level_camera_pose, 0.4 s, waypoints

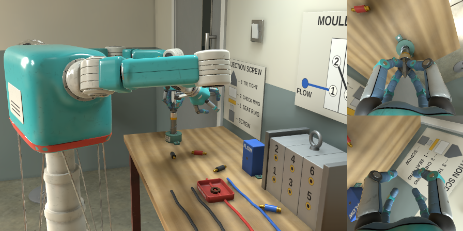R 147 318 1289, 59 58 57, 65 -76 10, 48, tips 0 -31 123, 30 0 123, 0 31 123, -31 0 123. L 1 366 1447, 1 100 -1, -89 0 -46, 15, tips 0 14 121, 14 0 121, 0 -14 121, -14 0 121. Base. Camera 520, 0 27 96, 100 0 0
R537580572559558557565424510048t500500500i500500500m500500500r500500500 L500591612501600499411500454015t500500500i500500500m500500500r500500500 B500500500

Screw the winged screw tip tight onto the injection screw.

L500591612500600499401500517021t500504500i503500500m500496501r496500501
